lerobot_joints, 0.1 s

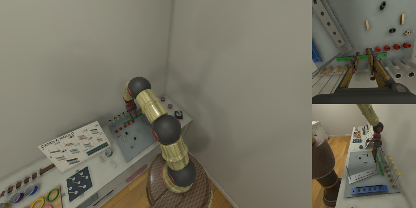R joints 4 37 29 77 -1 37 2, 671 -42 141, -1 -1 -100, 9 100 -1, 28. Torso joints 426. Base. Camera 44 145 1054, 52 -39 -76, -60 -80 0
{"j1.pos": 3.6, "j2.pos": 37.1, "j3.pos": 29.1, "j4.pos": 76.8, "j5.pos": -0.9, "j6.pos": 37.3, "j7.pos": 2.5, "grip.pos": 21, "t1.pos": 425.7, "forward.pos": 0.0, "left.pos": 0.0, "turn_left.pos": 0.0}

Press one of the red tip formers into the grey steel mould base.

{"j1.pos": 2.1, "j2.pos": 41.3, "j3.pos": 28.7, "j4.pos": 73.2, "j5.pos": -0.5, "j6.pos": 36.6, "j7.pos": 3.6, "grip.pos": 21, "t1.pos": 425.7, "forward.pos": -0.1, "left.pos": 0.0, "turn_left.pos": 0.0}
